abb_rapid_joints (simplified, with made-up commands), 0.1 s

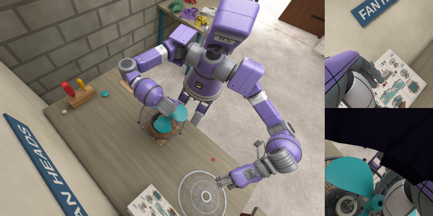R joints 100 29 -83 109 118 -102 -102, 316 -61 270, 8 4 -100, -99 -11 -9, 26, tips 15 24 124, 23 64 125, 6 68 125, -11 43 56. L joints 44 65 -2 107 87 -69 -13, 490 321 359, 24 -16 -96, -80 52 -29, 46, tips 15 -16 124, 24 -77 126, 6 -77 126, -10 -40 66. Torso joints 501. Base. Camera 718 99 1040, -46 -22 -86, -55 83 8
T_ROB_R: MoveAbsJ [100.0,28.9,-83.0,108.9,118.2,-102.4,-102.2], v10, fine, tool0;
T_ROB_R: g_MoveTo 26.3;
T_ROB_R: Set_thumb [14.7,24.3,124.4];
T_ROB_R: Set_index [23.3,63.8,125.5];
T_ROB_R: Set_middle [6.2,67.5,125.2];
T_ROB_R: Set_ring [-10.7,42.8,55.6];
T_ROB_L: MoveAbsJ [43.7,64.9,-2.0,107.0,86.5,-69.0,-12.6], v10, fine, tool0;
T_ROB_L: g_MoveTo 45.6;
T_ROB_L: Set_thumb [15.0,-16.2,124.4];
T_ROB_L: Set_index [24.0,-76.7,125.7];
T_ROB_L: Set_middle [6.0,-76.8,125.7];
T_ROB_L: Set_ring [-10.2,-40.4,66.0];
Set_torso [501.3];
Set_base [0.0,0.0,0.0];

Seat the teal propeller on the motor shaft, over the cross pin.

T_ROB_R: MoveAbsJ [104.6,29.5,-89.2,110.3,118.8,-103.0,-112.3], v300, fine, tool0;
T_ROB_R: g_MoveTo 11.5;
T_ROB_R: Set_thumb [16.1,39.5,121.0];
T_ROB_R: Set_index [22.0,55.2,122.8];
T_ROB_R: Set_middle [5.9,60.2,122.8];
T_ROB_R: Set_ring [-10.8,42.8,55.5];
T_ROB_L: MoveAbsJ [43.7,65.0,-1.9,107.0,86.6,-69.1,-12.6], v20, fine, tool0;
T_ROB_L: g_MoveTo 46.1;
T_ROB_L: Set_thumb [14.6,-16.2,124.4];
T_ROB_L: Set_index [23.9,-77.1,125.7];
T_ROB_L: Set_middle [5.9,-77.2,125.6];
T_ROB_L: Set_ring [-10.2,-40.4,65.4];
Set_base [-0.1,0.0,0.0];
